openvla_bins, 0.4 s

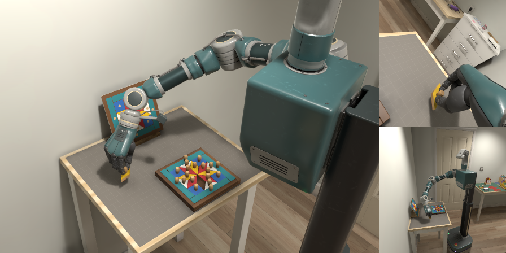R -202 132 1239, -3 80 60, -45 53 -72, 1, tips 15 36 125, 16 60 126, 6 44 70, -10 40 62, -21 39 56. Camera 923, 3 -80 -61

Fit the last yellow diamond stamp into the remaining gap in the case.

184 117 116 129 102 109 0 127 127 128 128 128 128 128 128 126 128 129 127 128 129 127
